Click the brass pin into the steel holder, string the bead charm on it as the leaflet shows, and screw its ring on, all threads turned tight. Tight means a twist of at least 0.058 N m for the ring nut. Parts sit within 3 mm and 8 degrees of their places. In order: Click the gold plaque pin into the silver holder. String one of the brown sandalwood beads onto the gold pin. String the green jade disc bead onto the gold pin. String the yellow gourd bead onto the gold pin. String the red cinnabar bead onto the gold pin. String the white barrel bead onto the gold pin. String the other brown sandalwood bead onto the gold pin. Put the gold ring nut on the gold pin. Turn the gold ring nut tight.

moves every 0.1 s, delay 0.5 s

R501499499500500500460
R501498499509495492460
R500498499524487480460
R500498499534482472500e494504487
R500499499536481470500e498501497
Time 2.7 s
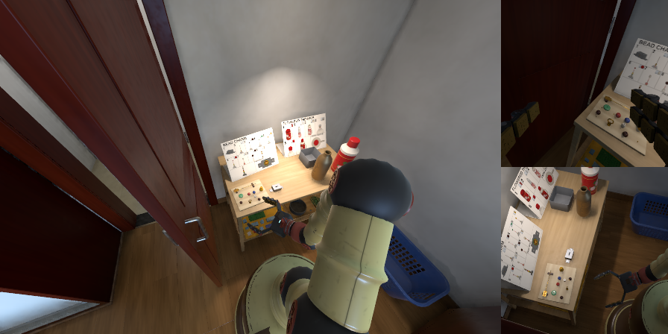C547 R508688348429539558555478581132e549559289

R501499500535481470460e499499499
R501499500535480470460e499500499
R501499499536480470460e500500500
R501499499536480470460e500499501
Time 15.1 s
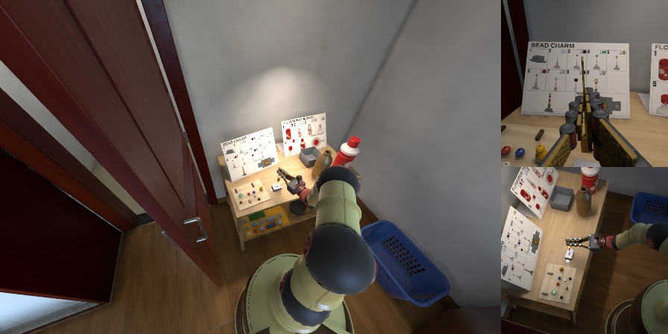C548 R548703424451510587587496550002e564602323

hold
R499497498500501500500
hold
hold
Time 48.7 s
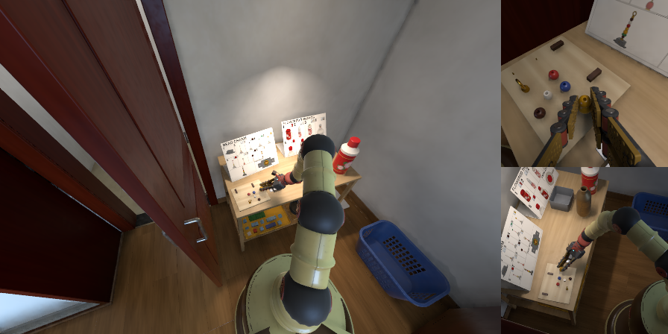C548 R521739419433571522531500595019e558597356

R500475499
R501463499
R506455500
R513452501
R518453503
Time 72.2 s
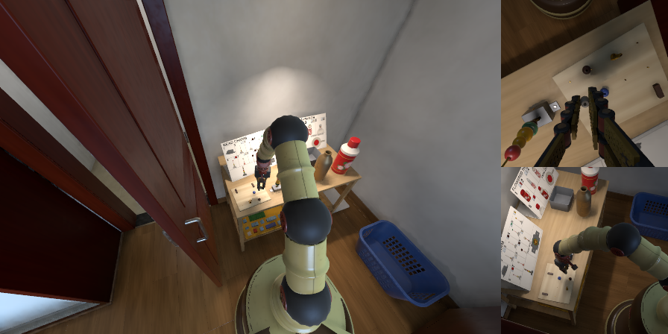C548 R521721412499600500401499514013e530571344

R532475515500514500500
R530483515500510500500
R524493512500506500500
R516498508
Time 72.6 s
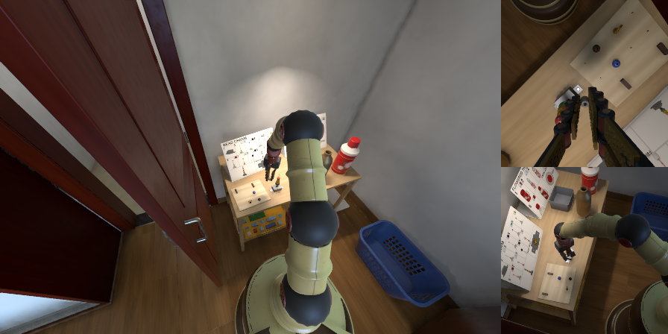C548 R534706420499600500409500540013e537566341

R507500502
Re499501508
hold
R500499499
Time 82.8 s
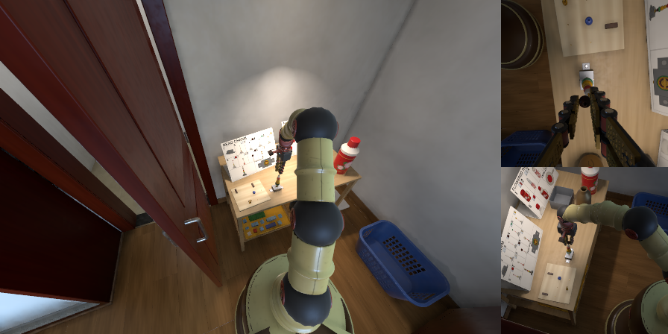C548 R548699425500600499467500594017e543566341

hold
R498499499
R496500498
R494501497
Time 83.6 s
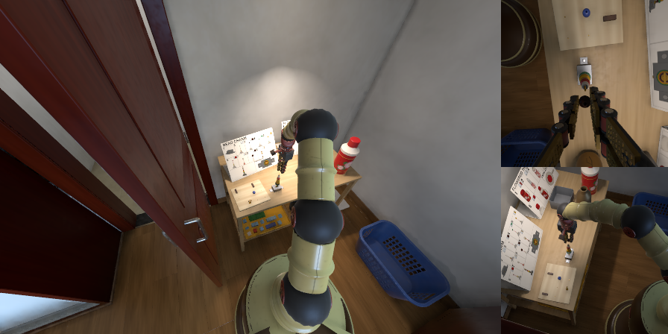C548 R549700426500600500467500594017e544567342

R498503498
R499504498
R499504499
R499504499
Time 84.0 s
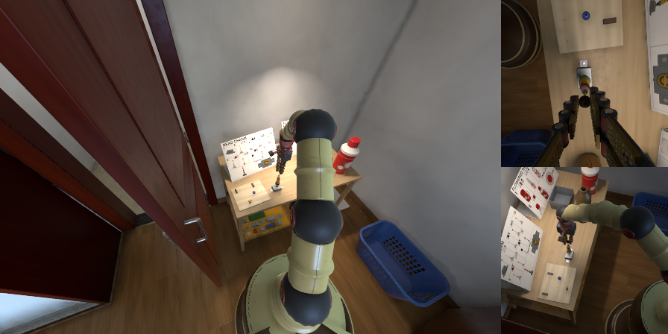C548 R547701426500600500467500594017e543567343

R500503498
R500503498
R500503498
R500504498
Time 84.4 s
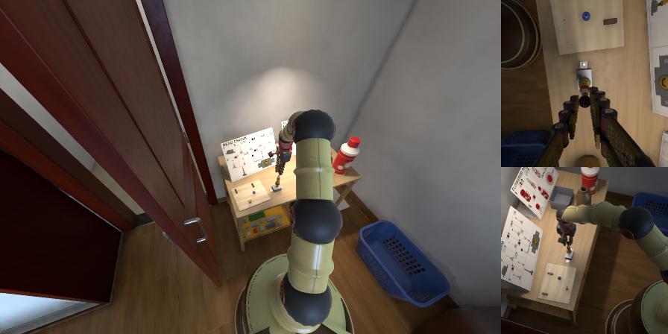C548 R547703426500600500467500594017e543568343

R500504498
R500503498
R499502499
R499501499
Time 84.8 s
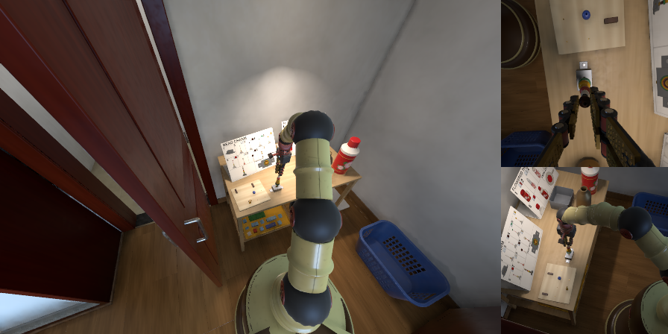C548 R547706426500600500467500594017e543569344

hold
hold
R500498498500500500510
hold
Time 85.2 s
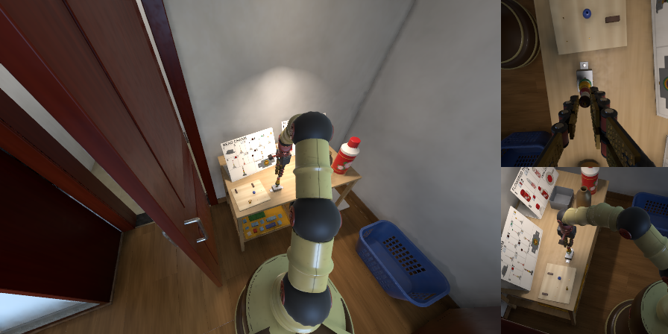C548 R547708425500600500467500594017e543570345

hold
hold
hold
hold
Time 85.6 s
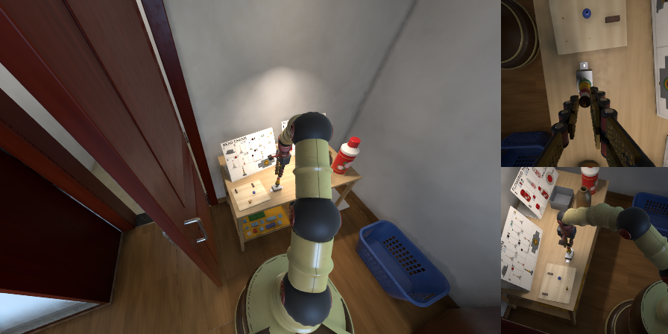C548 R547708425500600500467500594017e543570345

hold
hold
R489496496
R478493492
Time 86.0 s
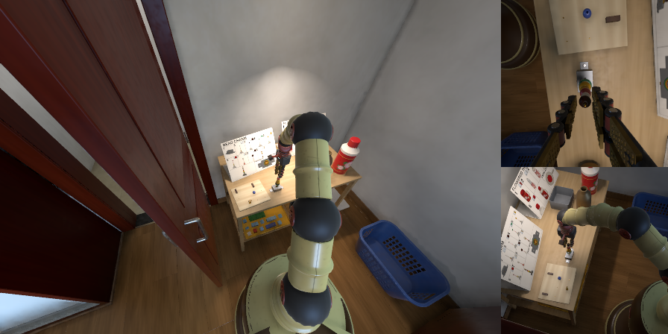C548 R547708425500600500467500594028e543570345

R468494486
R463498481500499500500
R462509478
R464519476500498500500
R465525474500497501500
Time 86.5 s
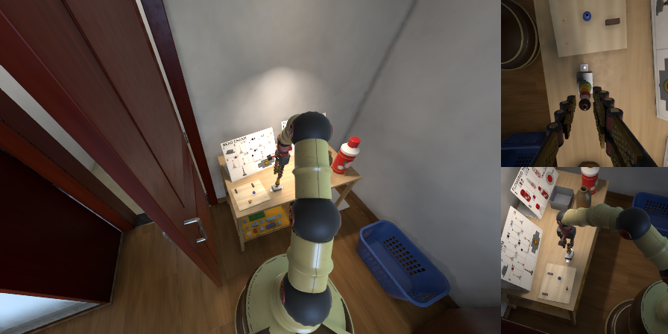C548 R542707424500600500467500594028e540569344

R465524474500497501500
R465524473
R465524473500498500500
R465524474500497501500
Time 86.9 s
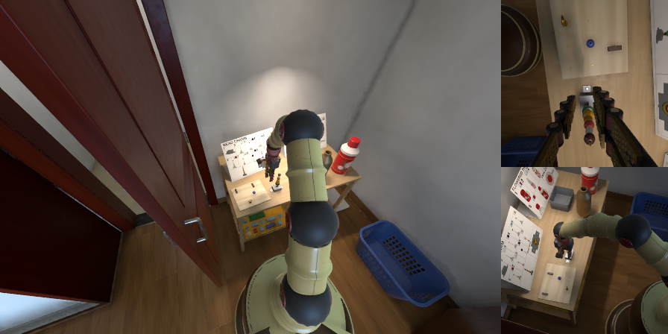C548 R528711416501600500465500594028e533567342

R467524475
R473524479500498501500
R480523484
R489518491
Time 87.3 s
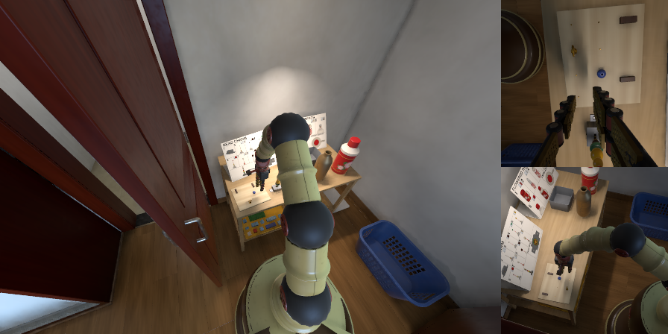C548 R513722405501600500462500592028e524570341

R495513496
R499506498
hold
R501498500
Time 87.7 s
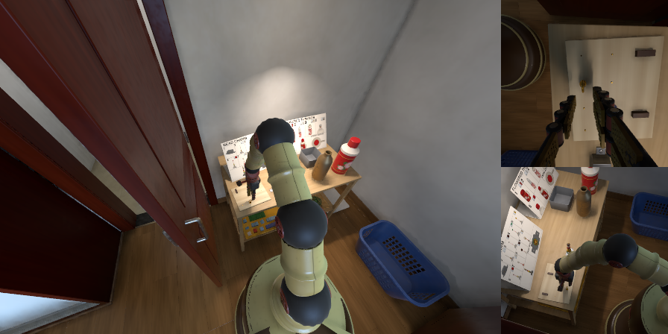C548 R502733396500600500459500591028e517575343

hold
hold
hold
hold
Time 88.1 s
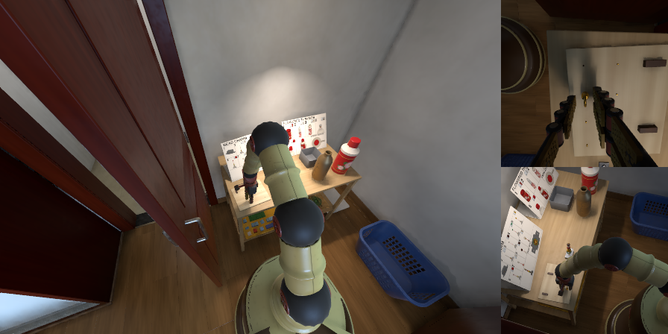C548 R500737395500600500459500591028e515577344

R501498500
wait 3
R501507499
R501514499
R501516499
R500512499
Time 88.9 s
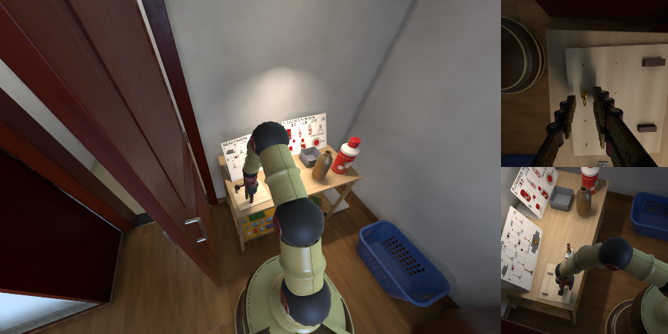C548 R500737396500600500459500591028e516577344

R500507498
hold
R501498499
hold
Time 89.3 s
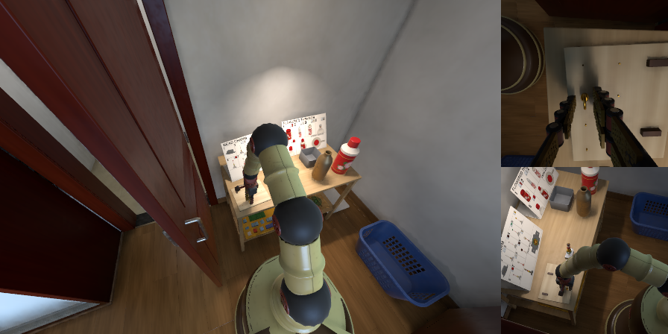C548 R500742396500600500459500591028e515581347

hold
hold
R500499499500500499473
hold
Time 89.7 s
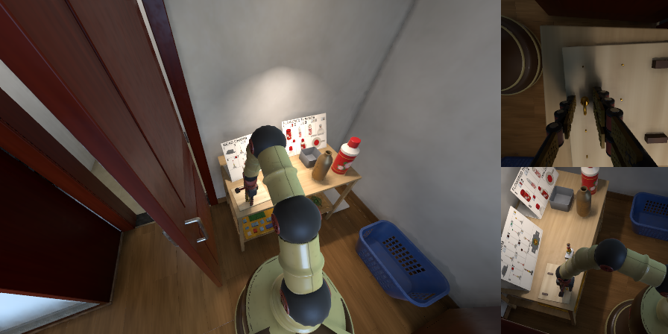C548 R500744395500600500459500591028e515582347

R500498499500500500500
hold
hold
hold
hold
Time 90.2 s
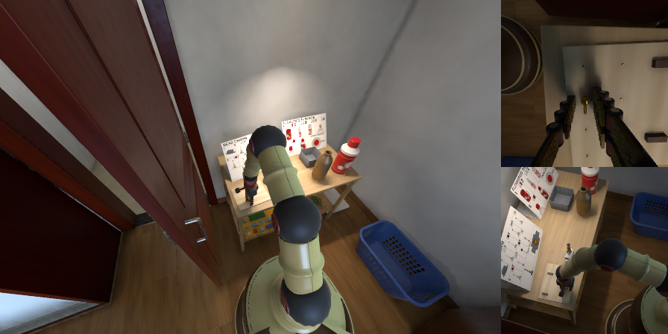C548 R500744395500600500459500591028e514582347

hold
R501494500
R501486500
R503476501500496500500
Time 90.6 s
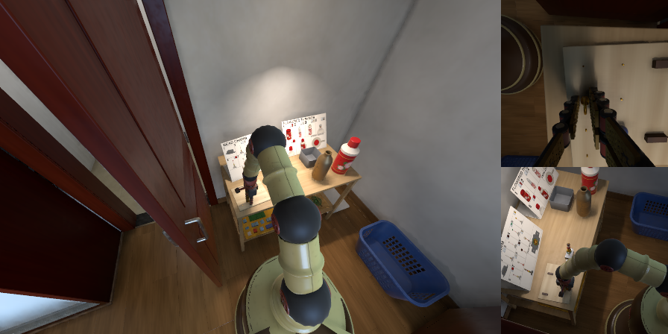C548 R500744395500600500459500591013e515582347

R506468503500491500500
R510469505500487500500
R512478508500484500500
R513486508499482500500
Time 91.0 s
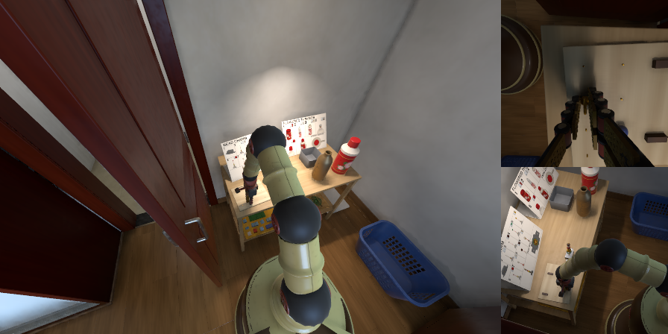C548 R501743395500600500459500591012e515581346

R513487509499481500500
R513487509500481500500
R513486508501481499500
R514486508500482499500
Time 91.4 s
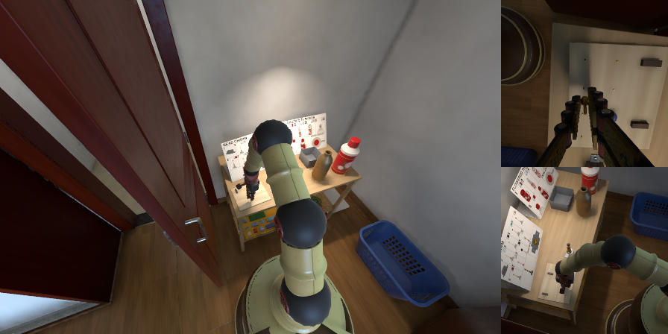C548 R503731398500600500446500584012e519573342

R514486508500482500500
R513487508500482500500
R513487508500481500500
R513487508500481499500
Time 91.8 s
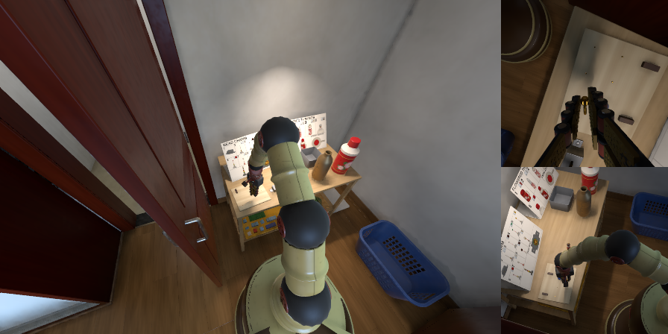C548 R508727401500600500425500566012e522571341

R513486508500482499500
R513486508500482500500
R513486508500482500500
R513487508500481500500
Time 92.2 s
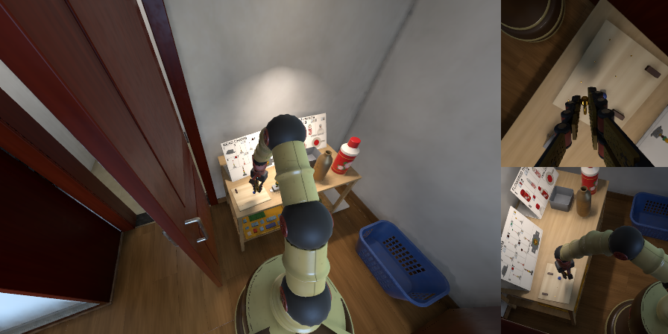C548 R514721405500600500410500543012e526569341

R513487508500481500500
R512487508500482500500
R512486508500482499500
R513486508500481499500
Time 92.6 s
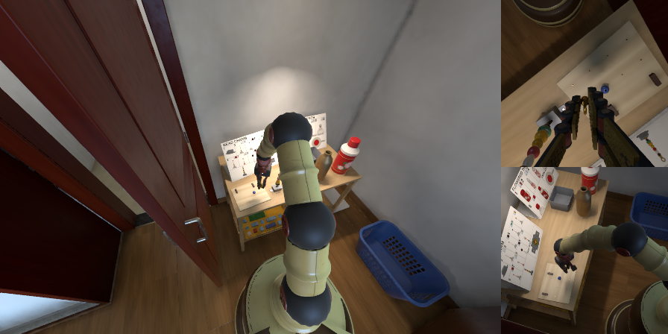C548 R520716409500600499401500517012e529568340

R513486508500481500500
R513487508500482500500
R513486508501482500500
R513486507500482500500
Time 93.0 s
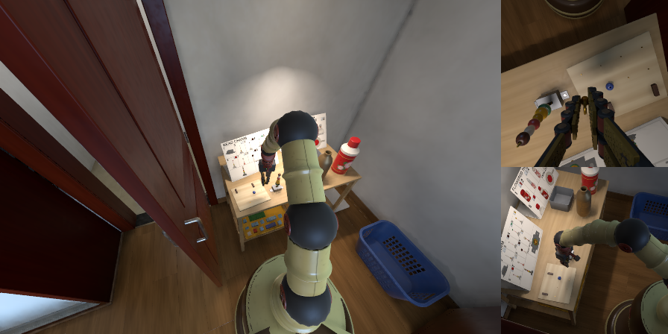C548 R525711413500600499401500489012e532567340

R512486508500482500500
R512487508500481499500
R512487507501481499500
R515488509500483500500
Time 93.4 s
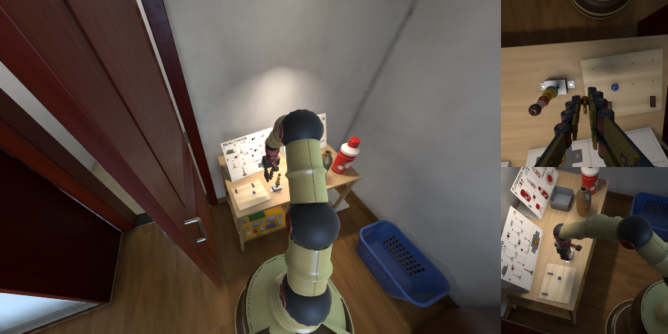C548 R531706417500600499407500462012e535566340

R519491512500487500500
R520496513500491500500
R517500511
R510500506
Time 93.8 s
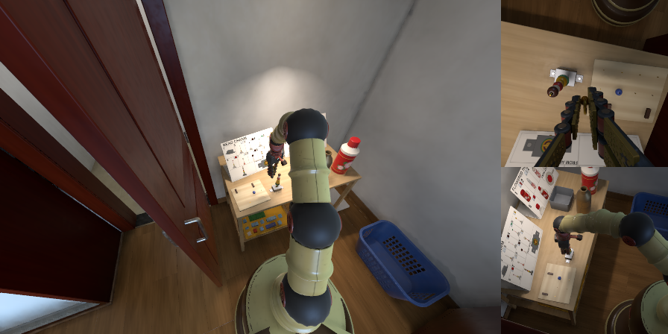C548 R536701421501600499421500438012e538565340

R504499501
hold
hold
hold
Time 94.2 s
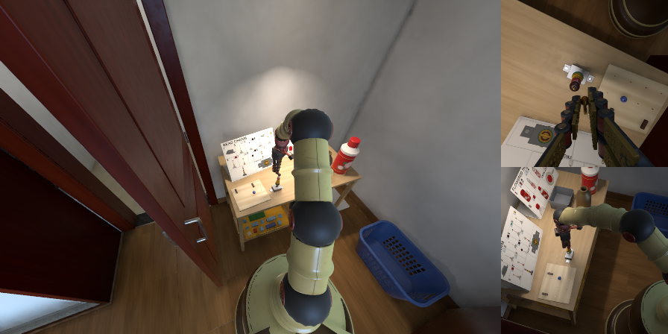C548 R544699426500600499433499426012e541567342

hold
hold
R499498498
hold
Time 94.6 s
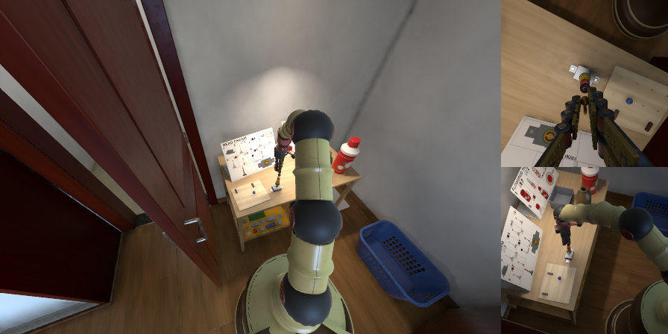C548 R545699428500600500433500426012e542568343

hold
hold
hold
R501500498
R503501496
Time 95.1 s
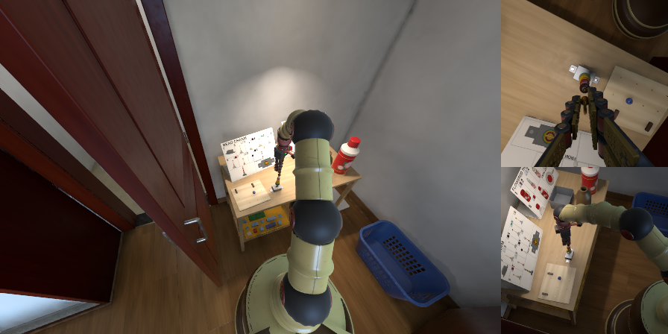C548 R545699427500600499433500426012e542568343

R504501495
R503500496
R502501496
R502502496
R502502497
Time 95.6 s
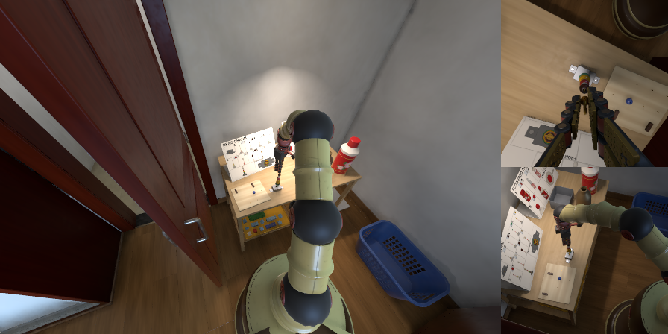C548 R546700427500600499433500426012e542568343

R501503498
R500503499
R500502499
R499501499
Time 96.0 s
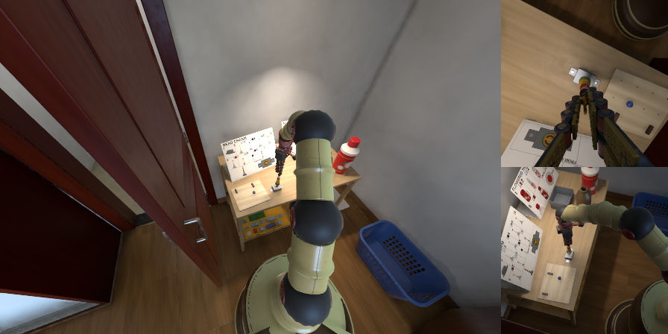C548 R547701426500600499433500426012e543568342

R499501498
R500498498
hold
R500498499
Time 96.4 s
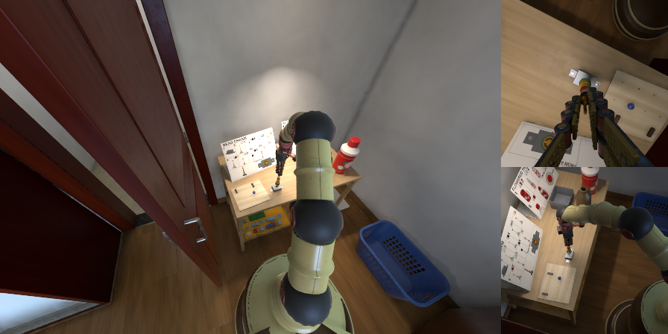C548 R548703426500600499433500426012e543569343

hold
hold
hold
R499498499500503500500
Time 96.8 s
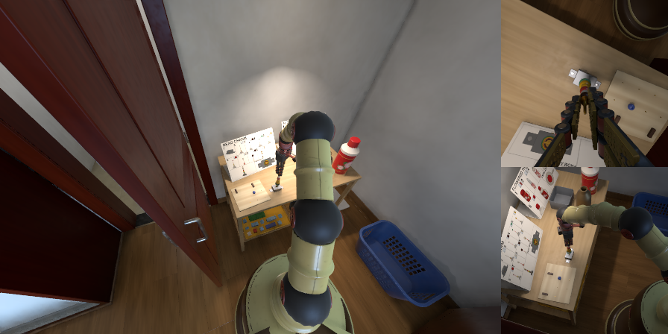C548 R548704426500600500433500426012e543569343

R499498499501521500500
R499498499501540500500
R499498498500549500500
R499498498500551500500
R499498499500552500500
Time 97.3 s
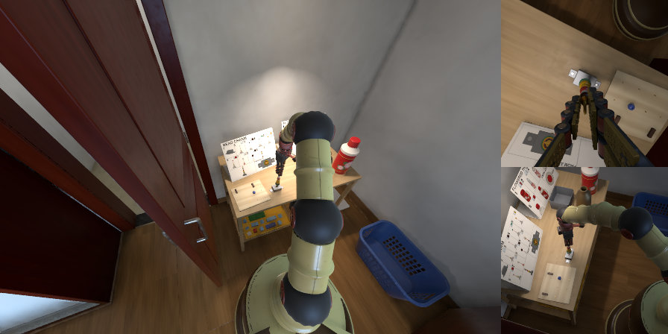C548 R548704426500600499433500426012e543569343

R500498499500552500500
R500498499501552500500
R499498498501552500500
R499498498501551500500
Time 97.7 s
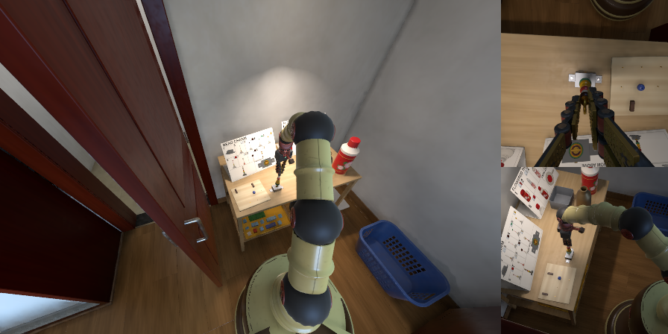C548 R548704426500600499403500474012e543569343

R499498499500551500500
R499498499500552500500
R499498499501552500500
R499498498501552500500
